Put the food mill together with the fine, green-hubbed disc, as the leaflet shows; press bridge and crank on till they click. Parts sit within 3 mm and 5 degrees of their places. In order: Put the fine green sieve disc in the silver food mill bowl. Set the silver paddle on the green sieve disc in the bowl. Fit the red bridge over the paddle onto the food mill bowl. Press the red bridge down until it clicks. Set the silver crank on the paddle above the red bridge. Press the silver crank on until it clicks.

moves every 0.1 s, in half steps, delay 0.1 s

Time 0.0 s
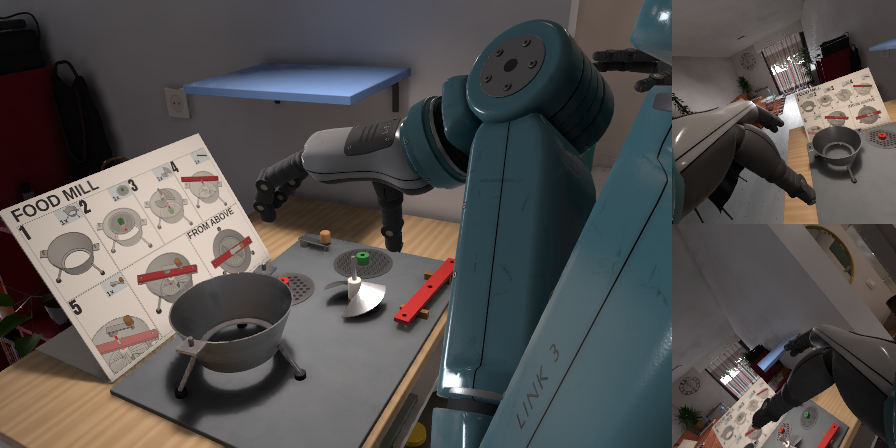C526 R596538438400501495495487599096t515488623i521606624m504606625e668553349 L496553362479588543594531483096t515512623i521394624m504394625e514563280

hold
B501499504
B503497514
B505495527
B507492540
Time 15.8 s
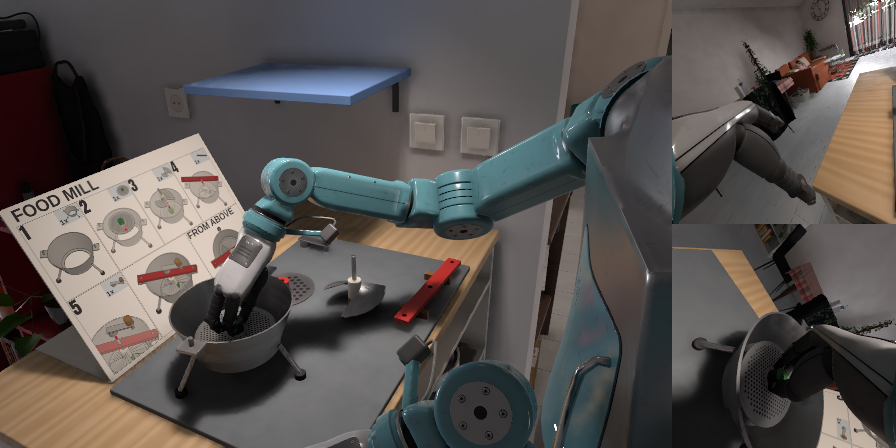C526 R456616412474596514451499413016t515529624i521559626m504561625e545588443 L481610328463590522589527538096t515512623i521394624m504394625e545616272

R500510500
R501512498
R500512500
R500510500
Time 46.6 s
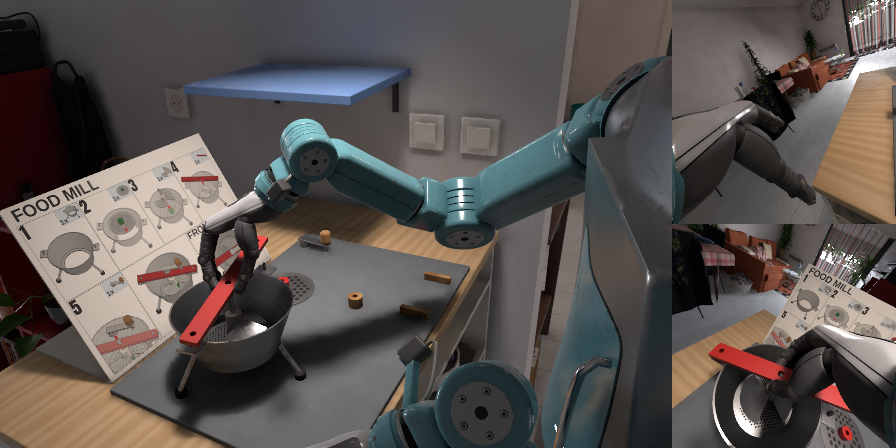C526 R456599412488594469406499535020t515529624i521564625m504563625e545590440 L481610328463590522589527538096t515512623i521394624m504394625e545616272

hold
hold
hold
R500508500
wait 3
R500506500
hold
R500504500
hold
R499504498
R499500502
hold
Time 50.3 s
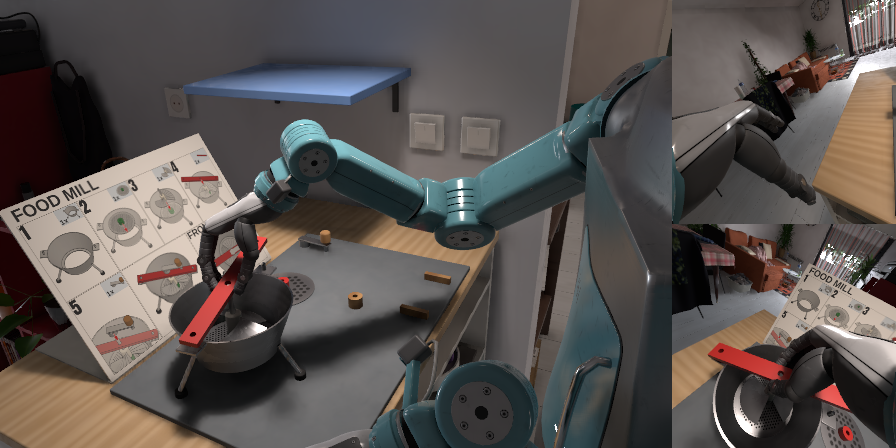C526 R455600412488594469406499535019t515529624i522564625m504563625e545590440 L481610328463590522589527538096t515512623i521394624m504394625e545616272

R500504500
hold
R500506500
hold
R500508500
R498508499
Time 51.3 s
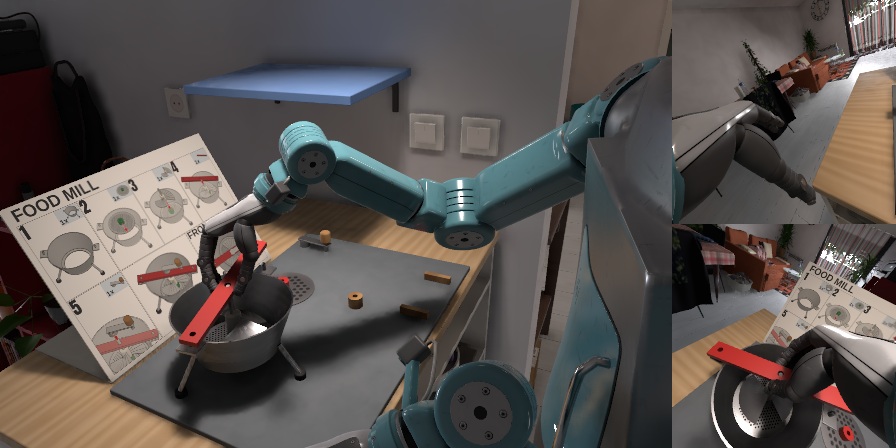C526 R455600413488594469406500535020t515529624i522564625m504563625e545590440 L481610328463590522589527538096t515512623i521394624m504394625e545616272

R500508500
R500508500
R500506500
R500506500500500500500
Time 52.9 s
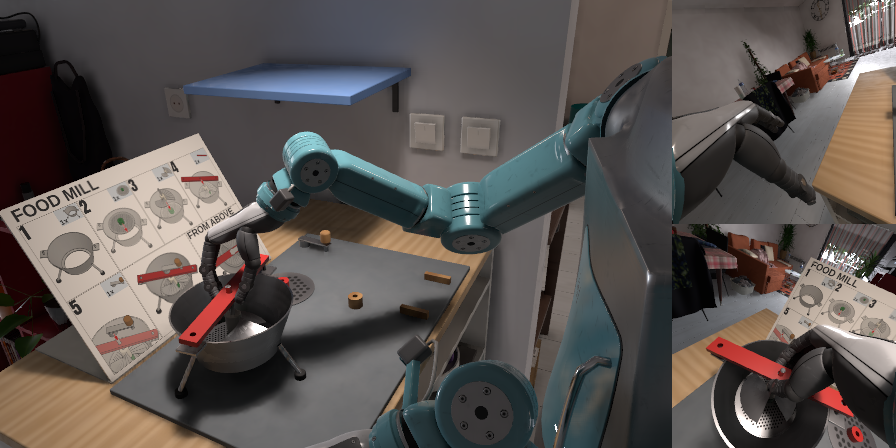C526 R455604413487593465406500533020t516529624i522564625m504563625e547592440 L481610328463590522589527538096t515512623i521394624m504394625e545616272

R500510500
R500508500498500499500
hold
R498500499500500500500
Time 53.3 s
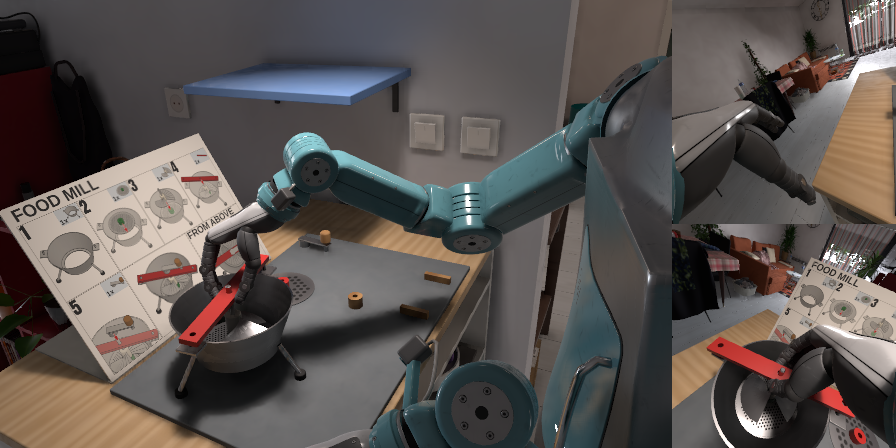C526 R455604413487592463405500533019t516529624i522564625m504563625e548593440 L481610328463590522589527538096t515512623i521394624m504394625e545616272

hold
R500502500
R500502500
Rt502514497i498489497
hold
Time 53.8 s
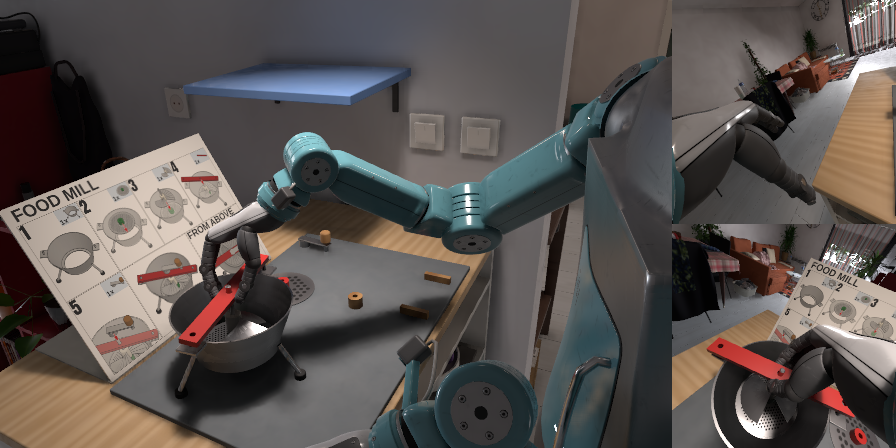C526 R455604413487592463405500532020t516529624i522564625m504563625e548593441 L481610328463590522589527538096t515512623i521394624m504394625e545616272

R499502502498504493500
R499502502495508488500
R499504504494510486500
R499506504492508485500
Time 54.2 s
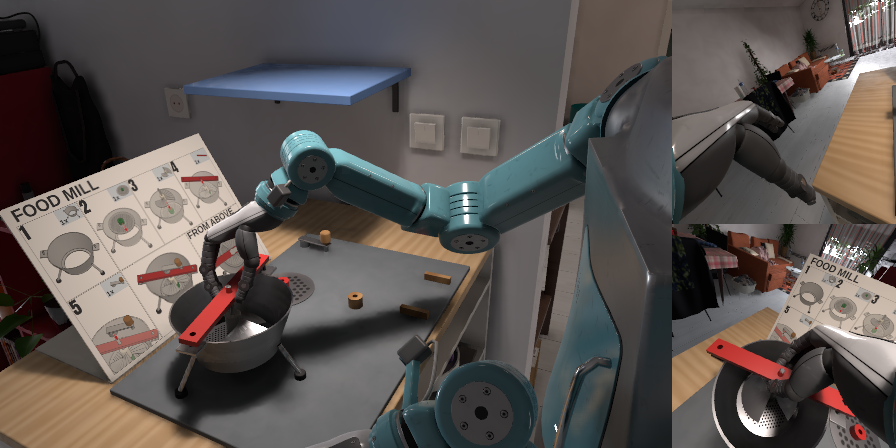C526 R455604413490592461406504535020t515529625i521564625m504563625e546592440 L481610328463590522589527538096t515512623i521394624m504394625e545616272

R499510502495506488500
R499514502
R500500500500500500500
R502500501500500500500m500497499
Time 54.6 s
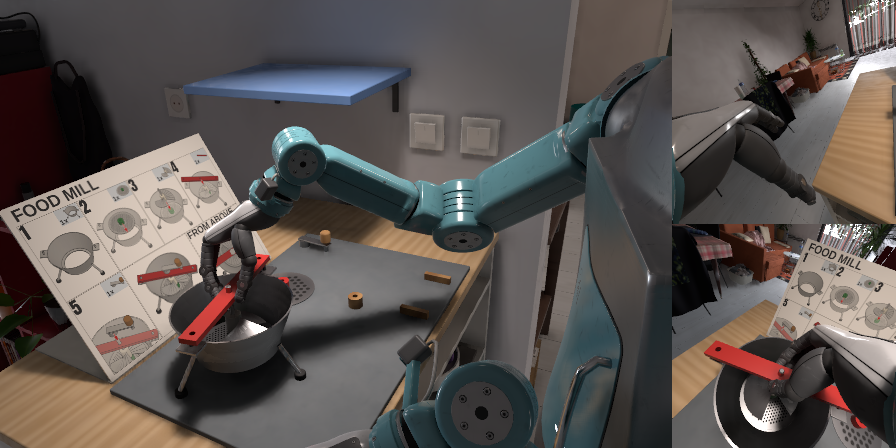C526 R455604413494590458408512538019t515528625i521564625m504562625e544591439 L481610328463590522589527538096t515512623i521394624m504394625e545616272

R499500502
hold
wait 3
R500502500
R500504500
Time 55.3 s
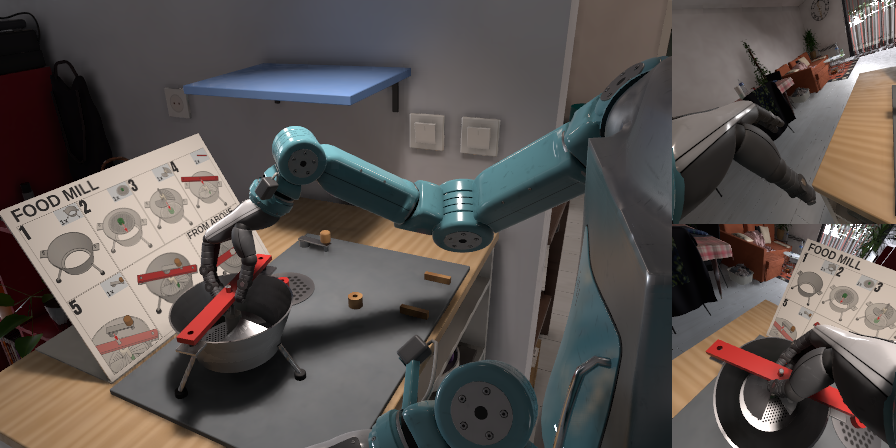C526 R455604413494590458408512538020t515528625i521564625m504562625e544591439 L481610328463590522589527538096t515512623i521394624m504394625e545616272

R500506500
hold
R500506500t502515496
R500508500
R502506501
R500504500
R501504498
R501502498
R498500501501500498500
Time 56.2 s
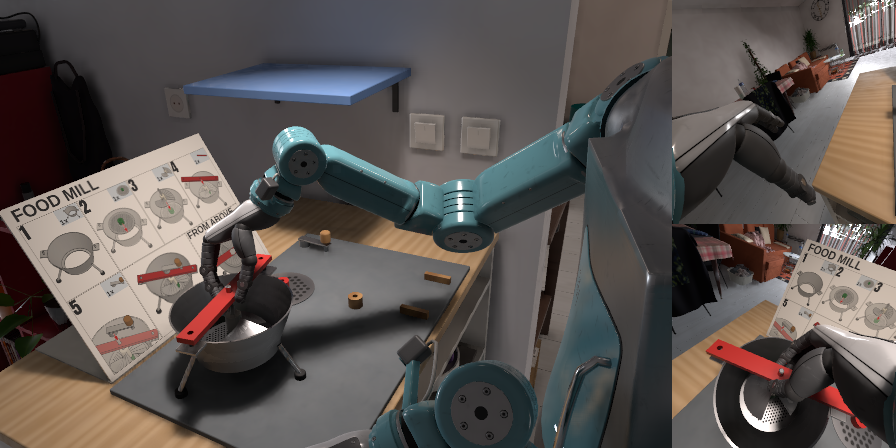C526 R455604413494590458408512538020t515529625i521564625m504562625e544591439 L481610328463590522589527538096t515512623i521394624m504394625e545616272

R498502501
R500500500
R502498501
R500500500
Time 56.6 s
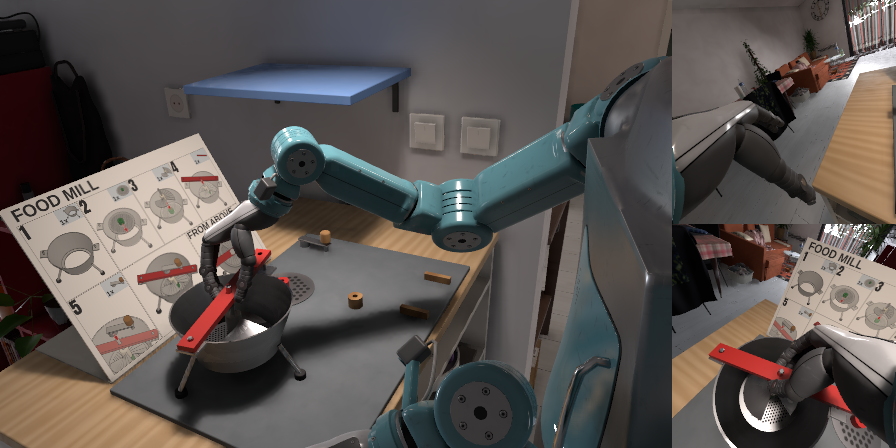C526 R455604413495591458408513538020t515529625i520564625m504562625e544590439 L481610328463590522589527538096t515512623i521394624m504394625e545616272

R500504500
R500508500
R500508500
R500506500
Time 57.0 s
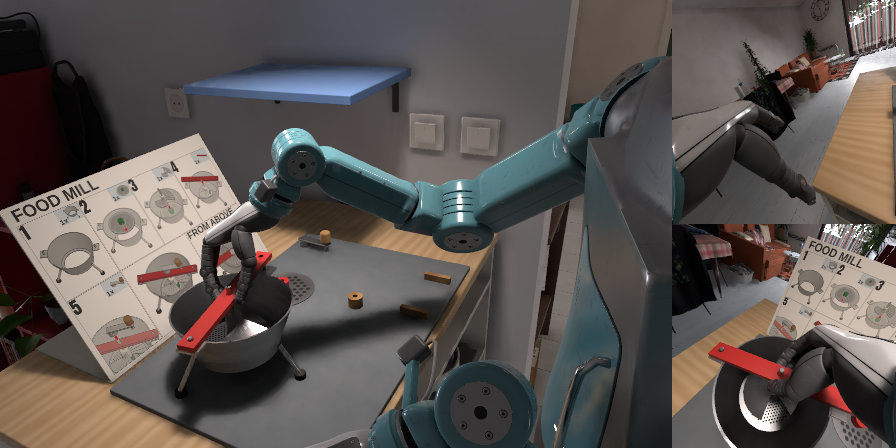C526 R455605413495591458408512538020t515529625i520564625m504562625e544591439 L481610328463590522589527538096t515512623i521394624m504394625e545616272

R500506500
R500508500502502501500
R500510500
R500510500
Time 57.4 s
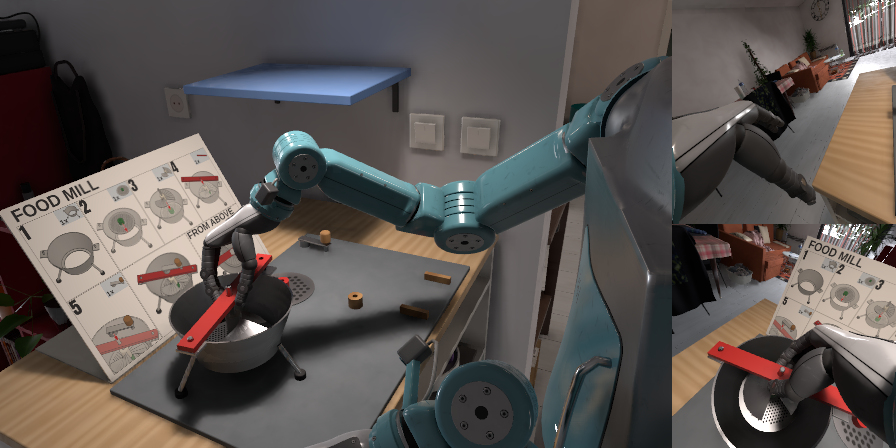C526 R455605413494591458409511539019t515529625i520564625m504562625e545591439 L481610328463590522589527538096t515512623i521394624m504394625e545616272

R500512500t501515496m500499500
hold
R502510501
R502508501
hold
R500500500500500500500
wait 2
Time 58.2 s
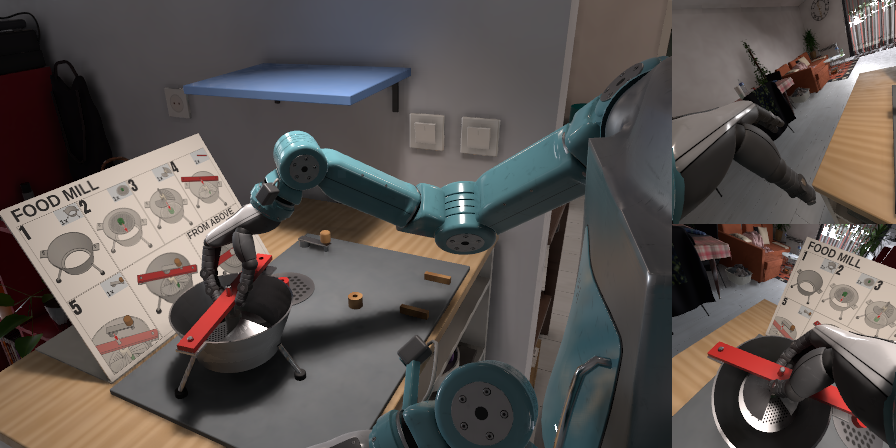C526 R455605413493591458409511539020t515529625i520564625m504562625e545591439 L481610328463590522589527538096t515512623i521394624m504394625e545616272

hold
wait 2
R499504502498500499500
R499504502494500500500
R499508502492500500500
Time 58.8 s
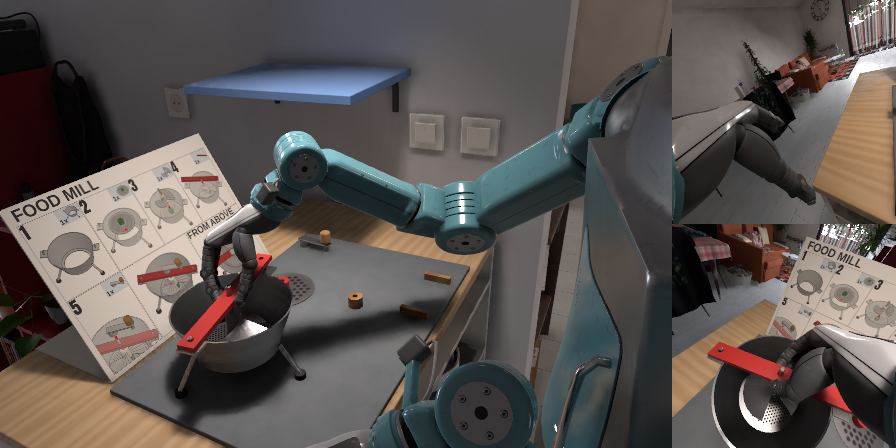C526 R455605413493590457409511539020t515529625i520564625m504562625e545592439 L481610328463590522589527538096t515512623i521394624m504394625e545616272

R501514502490502499500
R501516502492502500500
R500500500502500499500m500497499
R498498499
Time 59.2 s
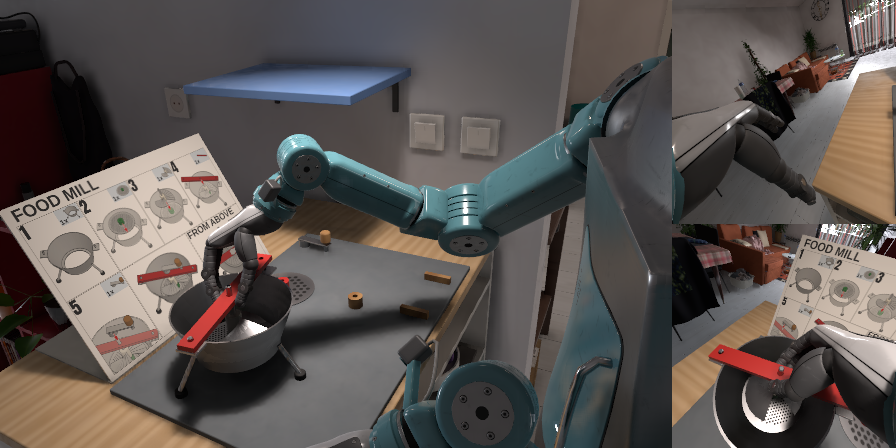C526 R455606413492587452409513539019t515529625i521564625m504561625e546593439 L481610328463590522589527538096t515512623i521394624m504394625e545616272

R498500499501500498500
hold
R500502500
hold
R500502500498500499500
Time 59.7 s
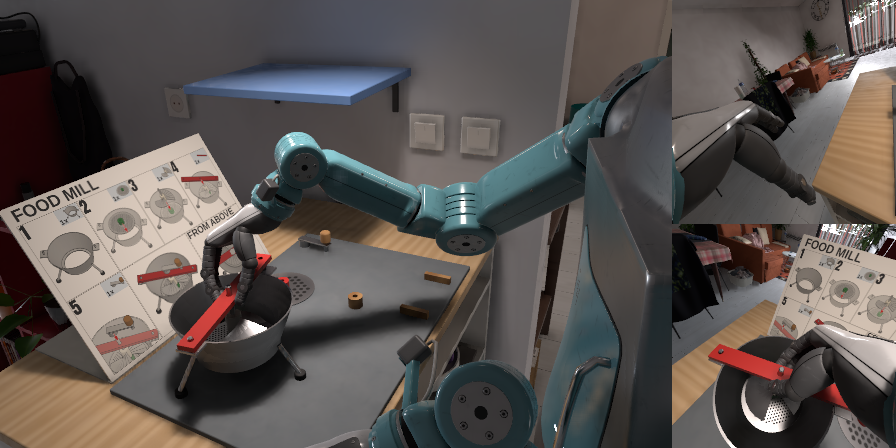C526 R455605413493588453409513539019t515529625i520564625m504561625e545592439 L481610328463590522589527538096t515512623i521394624m504394625e545616272

R500504500
R500506500
hold
R500506500
hold
R500504500
R501502498
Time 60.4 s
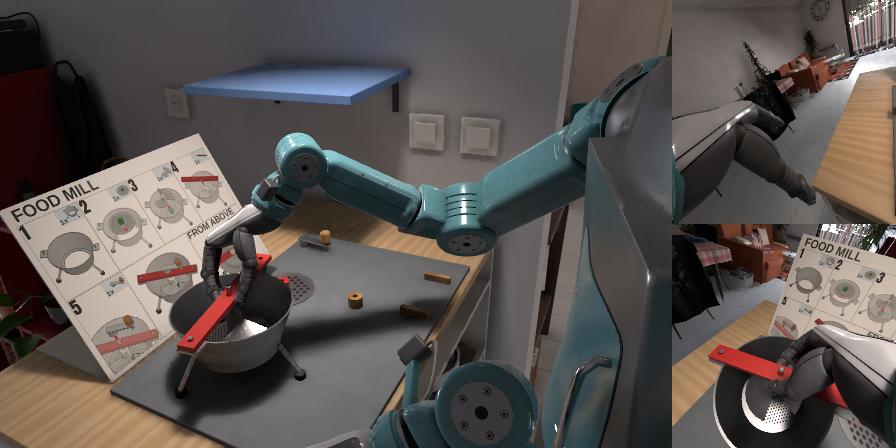C526 R455605413493588452409514539019t515529625i520564625m504561625e546592439 L481610328463590522589527538096t515512623i521394624m504394625e545616272

hold
R498500499
R498500501
hold
R502498501
R501500502
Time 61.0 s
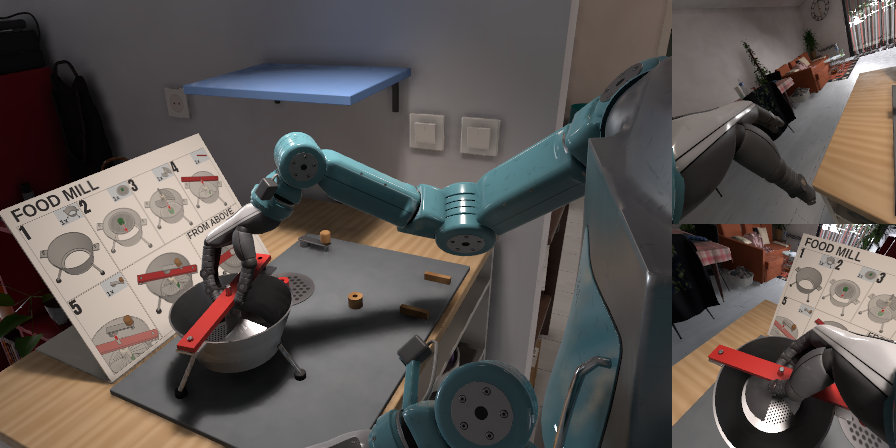C526 R455605413493588452409514539019t515529625i520564625m504561625e545592439 L481610328463590522589527538096t515512623i521394624m504394625e545616272

R499502502
R499506502
R499508502
hold
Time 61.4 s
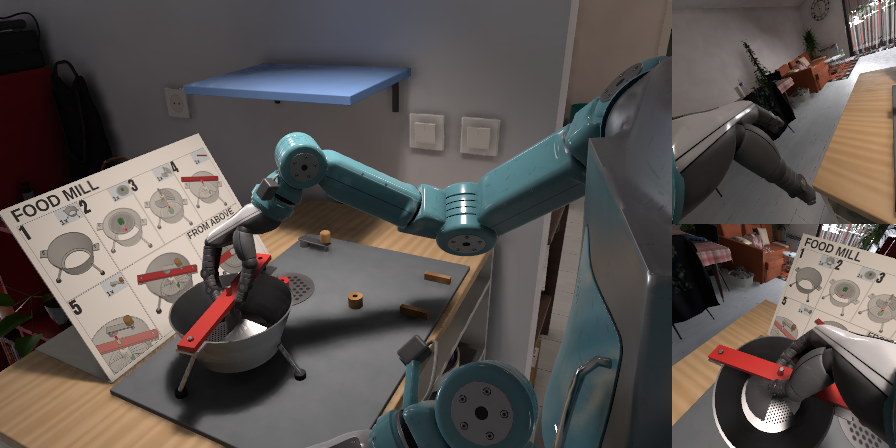C526 R455605413493588452409514539019t515529625i520564625m504561625e545592439 L481610328463590522589527538096t515512623i521394624m504394625e545616272

hold
R502506501
R504504501
R504504501
R502502499
R503500497
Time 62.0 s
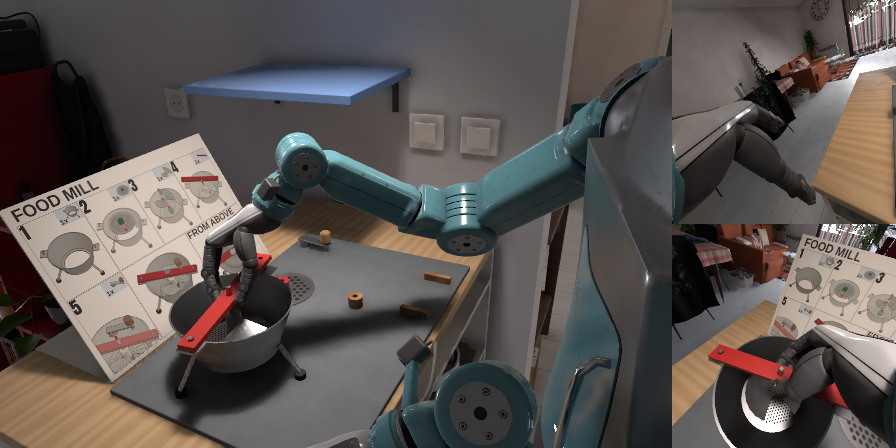C526 R455605413493588452409514539018t515529625i520564625m504561625e546592439 L481610328463590522589527538096t515512623i521394624m504394625e545616272

R503502497
R501498498
R499498498
R499500498
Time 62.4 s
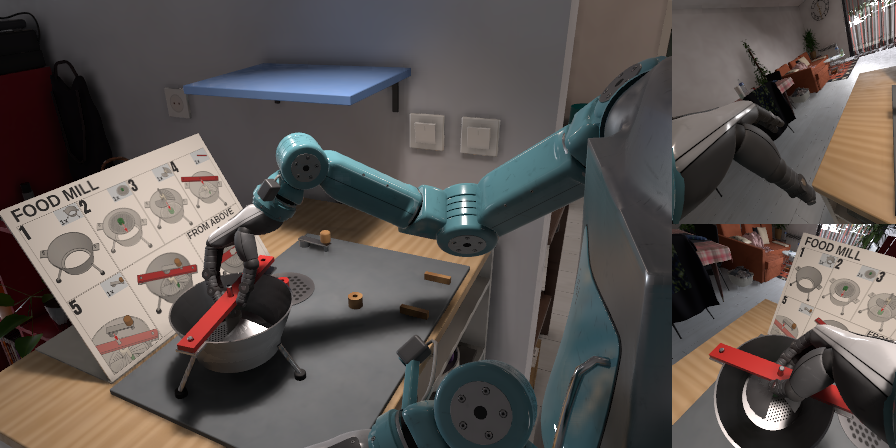C526 R456605413493588453409514539019t515529625i520564625m504561625e546592439 L481610328463590522589527538096t515512623i521394624m504394625e545616272

R498504499
R498506499
R500508500
R500508500
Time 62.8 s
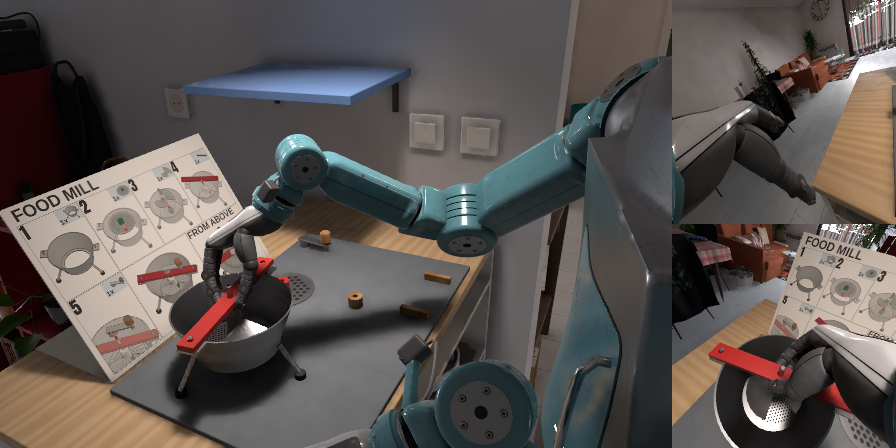C526 R455606413493588452409514539019t515529625i520564625m504561625e546592439 L481610328463590522589527538096t515512623i521394624m504394625e545616272

R500508500
R500508500
R500510500500500500500
hold
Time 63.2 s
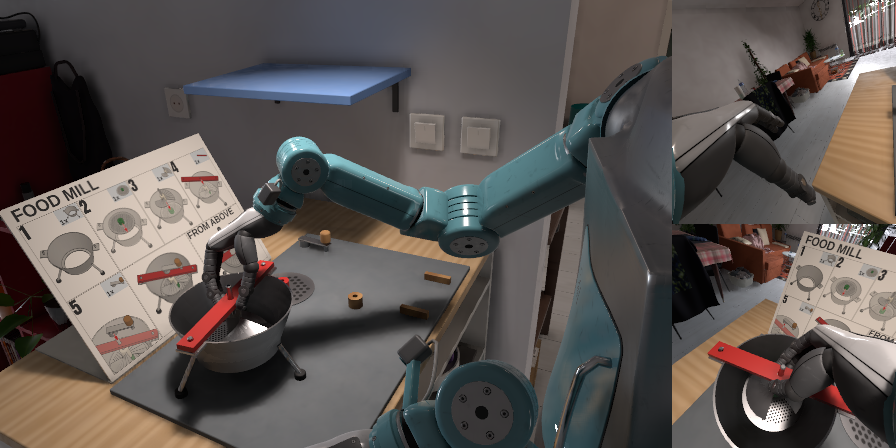C526 R455607413492588452409513539019t515529625i520564625m504561625e546593439 L481610328463590522589527538096t515512623i521394624m504394625e545616272

R500510500
hold
hold
R502510501
hold
hold
R502508501
hold
hold
R500500500500500500500
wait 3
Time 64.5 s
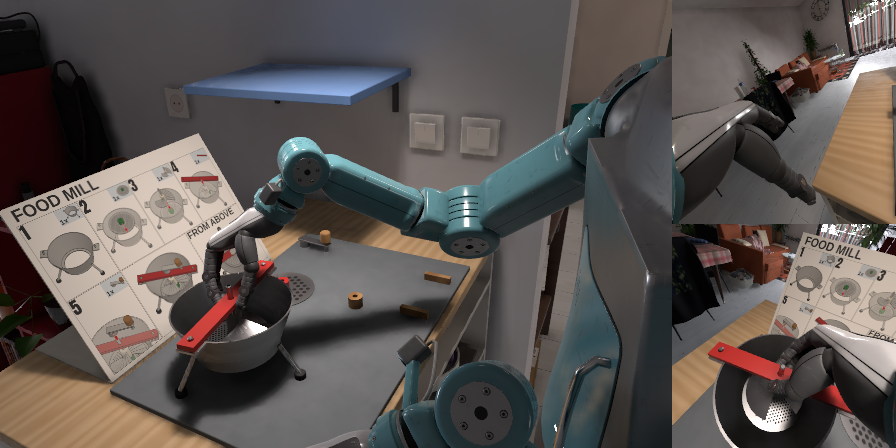C526 R455607413492587452409513539019t515529625i520564625m504561625e547593439 L481610328463590522589527538096t515512623i521394624m504394625e545616272

hold
Rt501507498i500495499m500499499
R500500500t500501500i500499500m500499500
Rt500499500i500501500m500501500
Rt500498500i500502500m500502500
R500498500t500498500i500502500m500503500
R498490501t500497500i500503500m500503500
R497470503503498503500t500495500i500506500m500509500
R496454507507498506500i500504500m500510500
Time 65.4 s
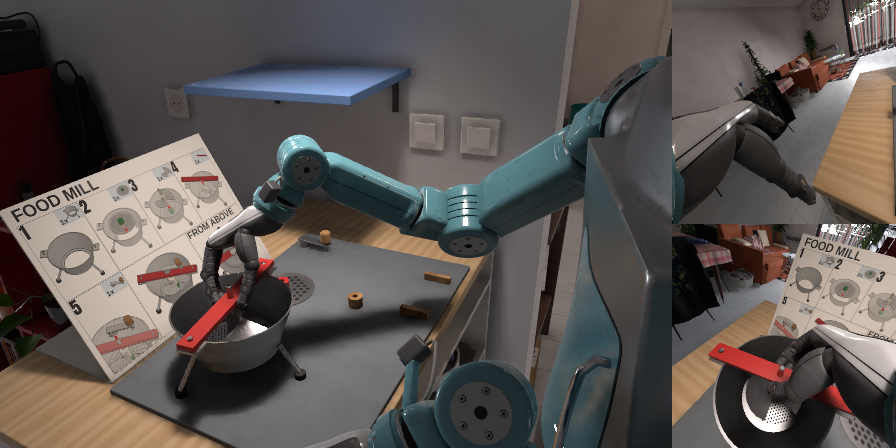C526 R455604413492588453409512539028t515524625i521569626m504566625e546592439 L481610328463590522589527538096t515512623i521394624m504394625e545616272

R492456514510498507500t500498500m500507500
R489470517510498507500m500502500
R488486519510496507500m500499500
R490500520508496507500
